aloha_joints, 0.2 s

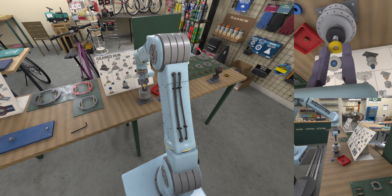R joints 11 29 5 93 -21 68 -25, 581 -70 165, 0 1 -100, 0 100 1, 22. Torso joints 531. Camera 14 151 641, 65 -29 -71, -41 -91 0
[0.195, 0.513, 0.085, 1.623, -0.367, 1.189, -0.430, 0.31, 0.531]

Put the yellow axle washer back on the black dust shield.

[0.198, 0.526, 0.083, 1.640, -0.358, 1.152, -0.420, 0.00, 0.531]
